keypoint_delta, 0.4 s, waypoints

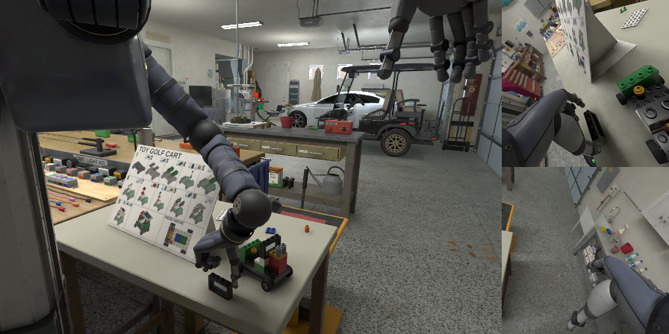R 218 -28 400, 0 100 0, 92 0 40, 96, tips 15 -12 123, 21 106 124, 4 106 125, -13 107 122, -28 104 102. L -68 407 590, 0 100 0, 78 0 -62, 52, tips 15 -1 124, 15 -93 125, 7 -43 74, -10 -40 66, -22 -39 60. Base. Camera 458, 0 25 97, 100 -1 0

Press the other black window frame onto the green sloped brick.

R499501500 L500520500504501498497501503t500501500m500500500r500500500l500500500 B500500500
